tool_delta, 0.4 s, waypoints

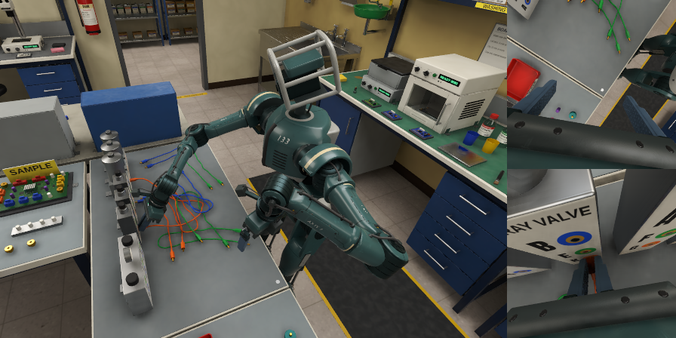R -400 886 742, -54 81 -23, -40 0 92, 12. L 32 648 522, -18 97 19, 71 -1 70, 110. Base. Camera 940, 2 62 78, 100 -3 0

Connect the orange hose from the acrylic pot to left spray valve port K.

R501500501500500500515 L500500500 B500500500
